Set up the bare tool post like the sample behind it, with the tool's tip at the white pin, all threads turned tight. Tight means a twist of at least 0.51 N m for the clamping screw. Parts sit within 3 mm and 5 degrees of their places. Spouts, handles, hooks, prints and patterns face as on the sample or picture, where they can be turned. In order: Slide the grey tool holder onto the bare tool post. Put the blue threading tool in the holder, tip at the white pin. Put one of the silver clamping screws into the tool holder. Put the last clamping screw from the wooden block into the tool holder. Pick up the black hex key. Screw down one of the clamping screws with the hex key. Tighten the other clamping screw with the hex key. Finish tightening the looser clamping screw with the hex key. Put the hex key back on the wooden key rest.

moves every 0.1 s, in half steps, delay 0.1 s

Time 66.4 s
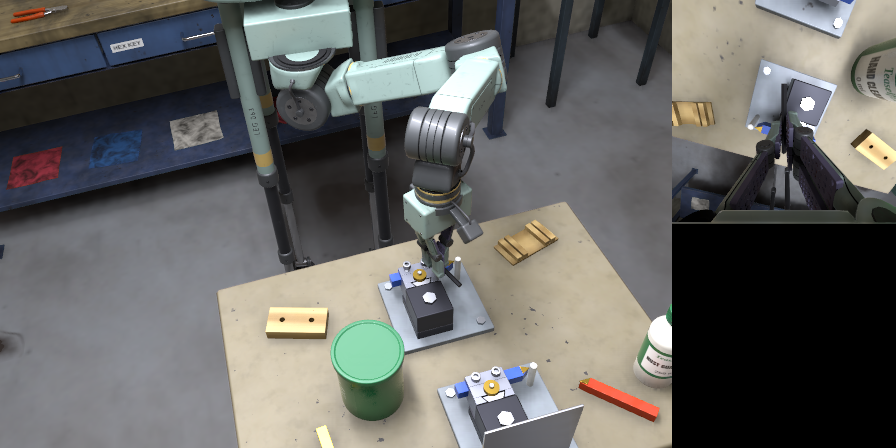C547 R520695411501600499406501466005e546662492

R466502497499608502500e498500492
R465502501499610502500e501506496
R467500509499610502500e501500502
R471500514501608502500e502498506
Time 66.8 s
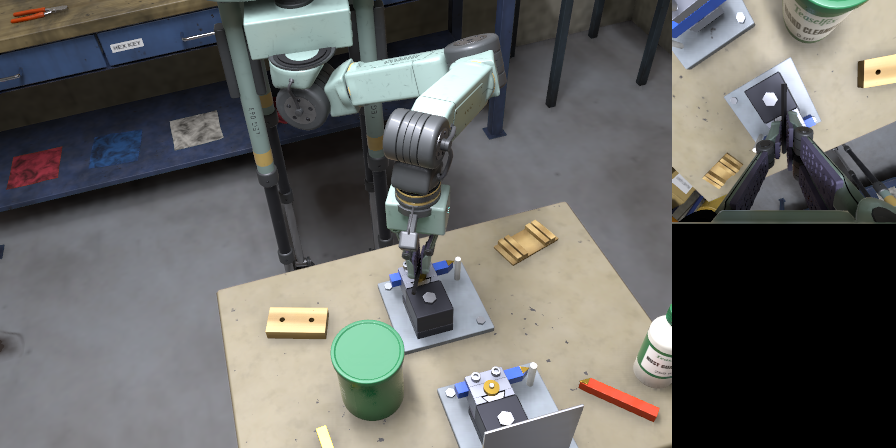C547 R513695411500600499410501544005e546662491

R473500522501612502500e505504509
R478502527501610502500e506500515
R485500529501608502500e509506516
R490500532501612502500e509500525
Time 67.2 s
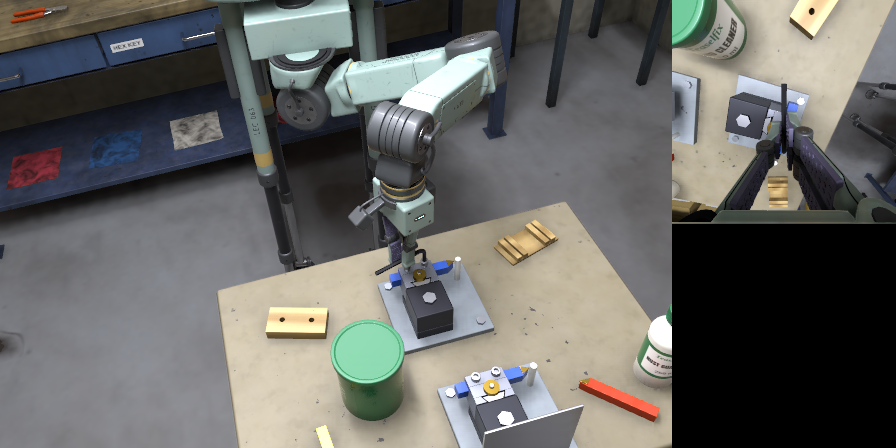C547 R509695417499600499469500595005e547662494

R497500534501610502500e509500526
R503502532501608502500e508494529
R510500530500610500500e509502526
R516500529502612499500e507502527
